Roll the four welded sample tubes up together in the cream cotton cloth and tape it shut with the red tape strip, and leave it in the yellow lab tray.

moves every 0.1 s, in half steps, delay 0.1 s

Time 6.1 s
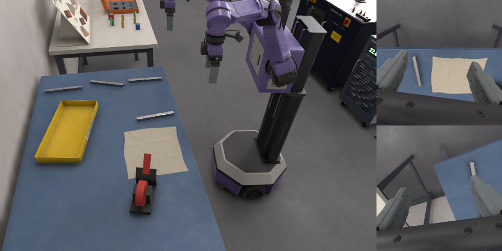C543 R483649593500600500507500400094e552630625 L527642476500600500506500400094e584605535

hold
Re504490505
R500502500e509472510 L500502500
Re516452516 Le496484508
Re521436519 Le495476512
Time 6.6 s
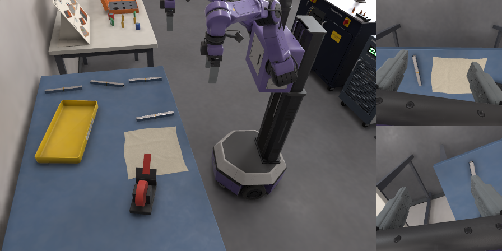C543 R483649593500600500507500400094e553628625 L527642476500600500506500400094e584604535

Re521426519 Le492468515
Re520422517 Le491462518
Re517422515 Le491458518
Re514426512 Le491456518
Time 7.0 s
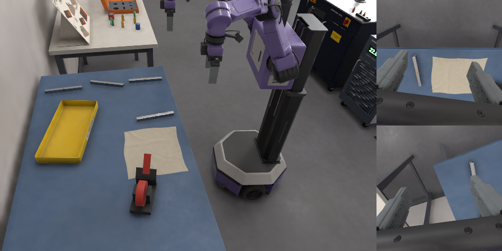C543 R483649593500600500506500400094e555618628 L527642476500600500506500400094e583600537

Re512434511 Le490458516
R500498500e509444508 L500498500e492464513
Re506456506 Le492470509
L500498500
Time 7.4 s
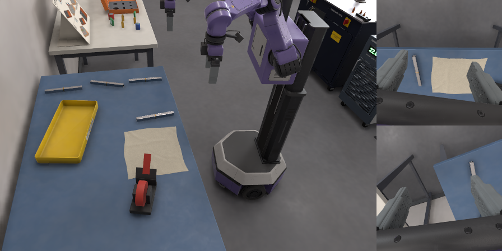C543 R483649593500600500506500400094e557608630 L527642476500600500506500400094e581594539

hold
hold
hold
hold
Le508490493
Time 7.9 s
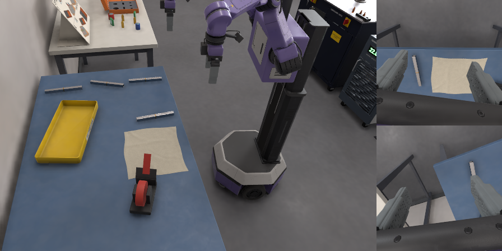C543 R483649593500600500507500400094e558604630 L527642476500600500506500400094e581591540

Le522482483
Le535474470
Le534476468
hold
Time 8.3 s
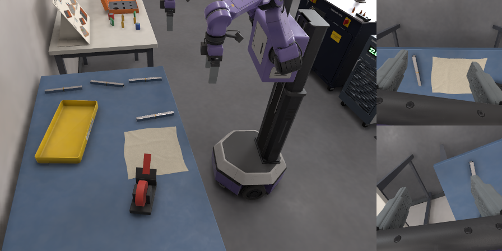C543 R483649593500600500506500400094e558604630 L527642476500600500507500400094e583589538

hold
hold
hold
hold
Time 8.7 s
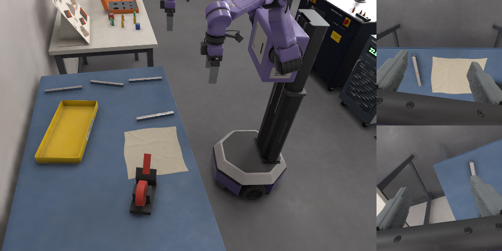C543 R483649593500600500506500400094e558604630 L527642476500600500506500400094e586587535

hold
B500500502
B500500509
B500500520
B501500531
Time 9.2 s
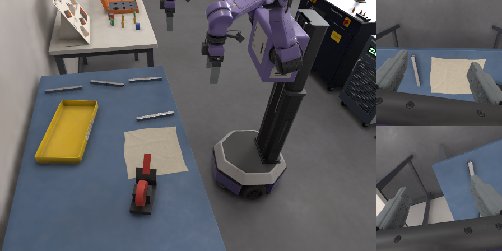C543 R483649591500600500508500400094e557604630 L529642474500600500508500400094e587587535

L503500497 B501500542
R501500496 B501500551
L503500497 B501500560
B502500567
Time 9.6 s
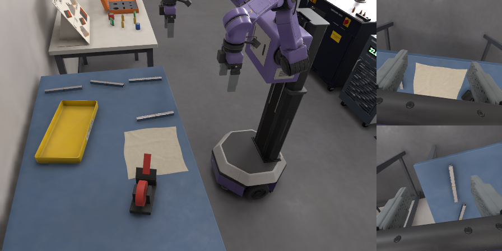C543 R484649572500600500521500402094e553604621 L544642462500600500521500402094e593587530

R501498497 B502500573
B502500577
L502500499 B501500581
B501500583
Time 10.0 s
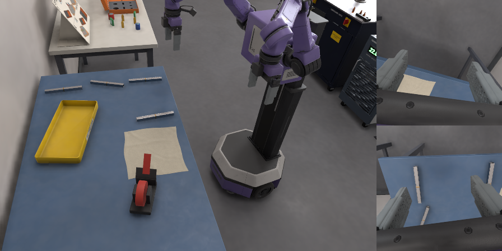C543 R491649536500600500544500410094e546604599 L576642444500600500544500410094e609587522

B502500582
B502500580
B502500578
B501500574
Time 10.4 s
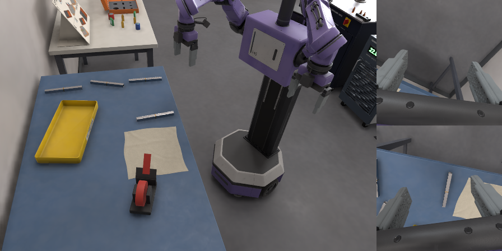C543 R504649508500600500561500421094e545604584 L607642436500600500561500421094e620587519

B501500567
B501500559
B502500550
B501500541
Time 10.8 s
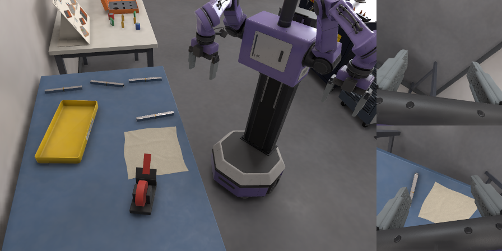C543 R522648486500600500575500434094e547604567 L636642435500600500575500434094e633587519

R497502503 B501500531
R497500503 L496500501 B500500520
B501500509
R497500503 L494498502 B504500502
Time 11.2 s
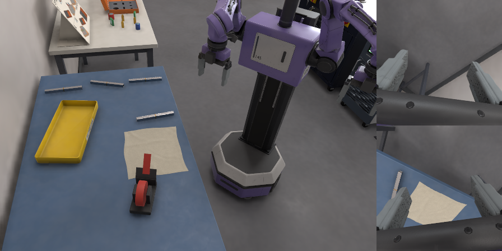C543 R530649478500600500580500441094e549604559 L647642436500600500580500440094e640587519

B512500499
L495500497 B521500499
B531500499
B539500499
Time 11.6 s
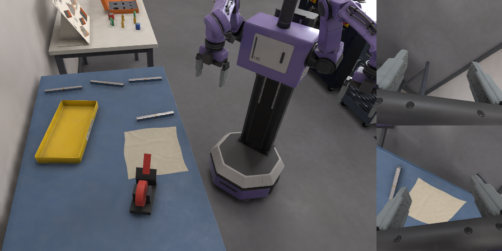C543 R526648474500600500580500440094e546604555 L643642431500600500580500440094e637587516

B547500499
B554500499
B561500499
B566500498
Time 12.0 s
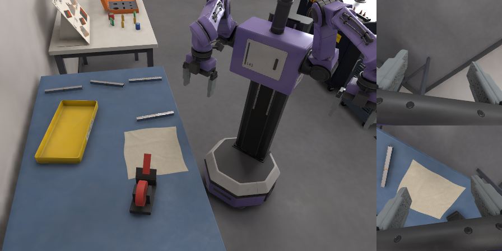C543 R513648457500600500580500440094e535604541 L631642415500600500580500440094e626587500

B569500498
B571500498
B572500498
B572500498
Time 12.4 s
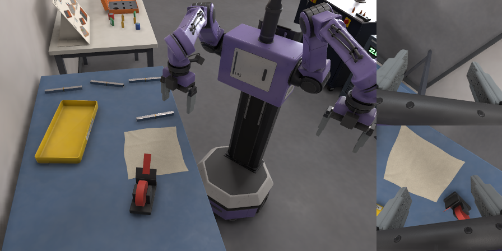C543 R495649434500600500580500440094e517604518 L612642391500600500580500440094e608587478

B571500498
B568500499
B564500499
B559500499
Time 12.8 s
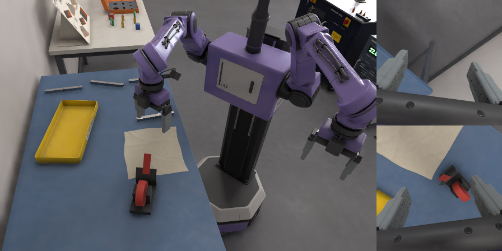C543 R477649411500600500580500439094e500604495 L594642367500600500580500439094e590587454

B552500499
B545500499
B537500499
B528500499
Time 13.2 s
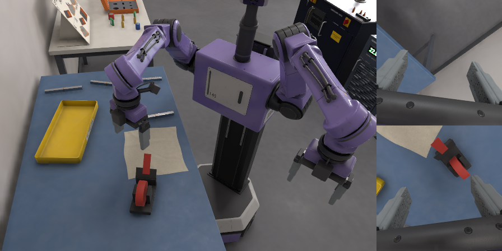C543 R464649394500600500579500439094e486604477 L580642350500600500579500439094e576587436

B519500499
B509500500
hold
hold
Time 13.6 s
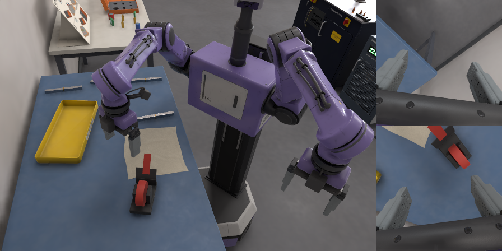C543 R459649389500600500579500439094e480604470 L576642345500600500579500439094e571587429

R488502527500504500500
R465508549500510500500
R438516583500514500500
R421518613500516500500
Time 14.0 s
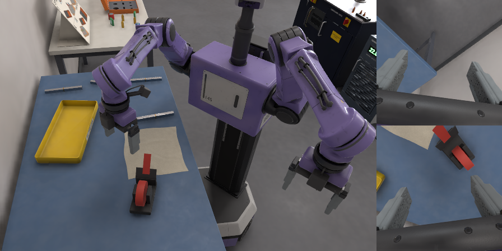C543 R457650393500600500578500437094e480602473 L577642345500600500579500439094e571587429

R412520633500516500500
R409520642500516500500
R407522643500516500500
R404524642500516500494
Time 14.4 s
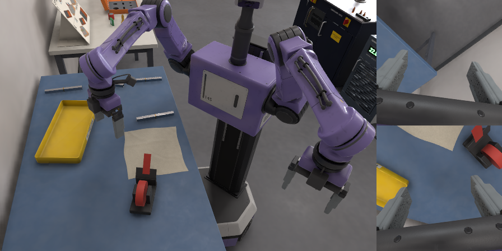C543 R443653413500600500572500431094e476592488 L577642346500600500579500439094e571587429

R404524642502518499500
R404524642502518499495e468488596
R405524643502518499500
R405524643502516499494
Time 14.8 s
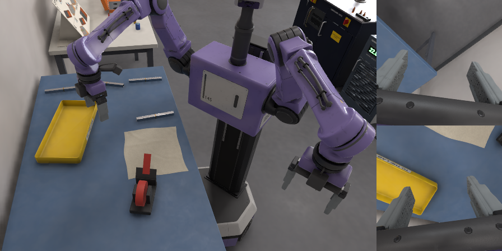C543 R428656435500600500565500424083e472588504 L577642345500600500579500439094e571587429

R404524642500516500500
R402524642500516500495
R402524642502516499500e490504556
R403524644503518501494e503498529
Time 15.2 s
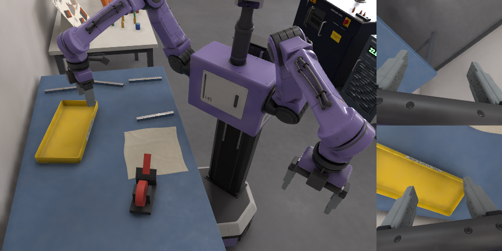C543 R413660456500600499558499419072e467588518 L577642345500600500579500439094e571587429

R403522644503518501500e506498513
R402520642503518501495e496504514
R402520642503516501500e485508507
R400522643501516502494e479510488
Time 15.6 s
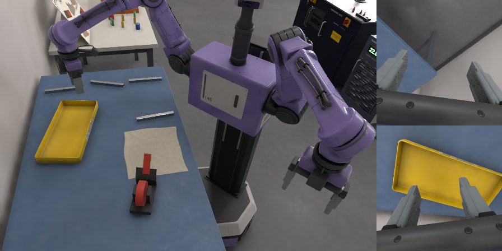C543 R399664478501600499551499414061e467589523 L577642345500600500579500439094e571587429

R401522645501518502500e475514468
R401522645501518502494e464522459
R400518643503518503500e449532478
R400518643503516503496e437544505
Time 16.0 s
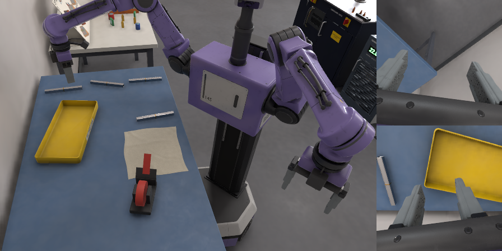C543 R384668499501600499543498410049e463591521 L577642345500600500579500439094e571587429

R401518645503516503500
R401524645501516502500
R406542639503516501500
R414566626503516501500
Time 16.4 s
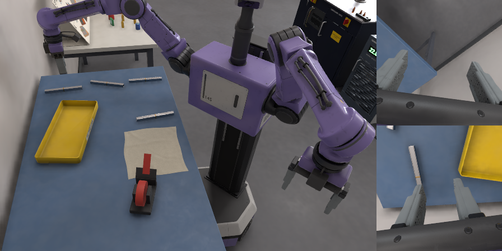C543 R368671521501600499535499406045e452599523 L577642346500600500579500439094e571587429

R434600596503516503500
R455626564501514504500
R475624535501510504500
R486602517
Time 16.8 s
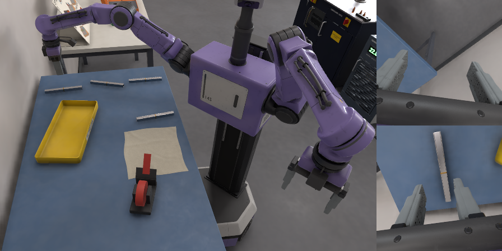C543 R359687535501600499527499404045e441612529 L576642346500600500579500439094e571587429

R494564506
hold
hold
hold
